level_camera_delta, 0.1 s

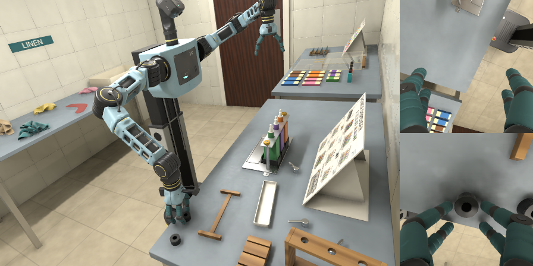R -183 667 674, 0 100 0, -21 0 -98, 40, tips 18 -27 131, 19 28 131, -19 28 131, -19 -28 131. L 314 284 1351, 0 100 0, -99 0 15, 112, tips 19 66 131, 19 -67 131, -19 -66 131, -19 66 131. Base. Camera 686, -8 46 89, 99 17 0

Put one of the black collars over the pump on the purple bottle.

R500500500500500500491t500506500i500495500m500494500r500505500 L500500500500500500499t500500500i500500500m500500500r500499500
